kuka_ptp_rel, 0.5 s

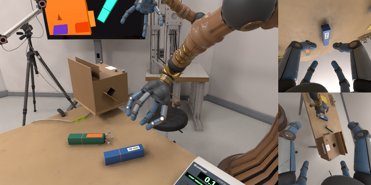R joints 49 80 -54 85 107 -91 47, 772 -236 480, 15 70 -70, 98 -17 5, 195, tips 0 -110 179, 109 0 179, 0 109 179, -109 0 179. L joints 31 101 -122 112 -131 83 -117, 751 241 145, 54 45 -71, -79 55 -26, 82, tips 0 51 179, 50 0 179, 0 -50 179, -50 0 179. Torso joints 257. Camera 685 965 590, 8 -91 -41, -100 -8 -1

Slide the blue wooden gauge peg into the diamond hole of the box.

R: PTP_REL {A1 -0.04, A2 -0.04, A3 -0.03, A4 -0.09, A5 -0.02, A6 0.01, A7 -0.08}
L: PTP_REL {A1 11.50, A2 -1.18, A3 4.56, A4 0.56, A5 6.17, A6 -14.22, A7 -5.86}
L: GRIP(85.7)
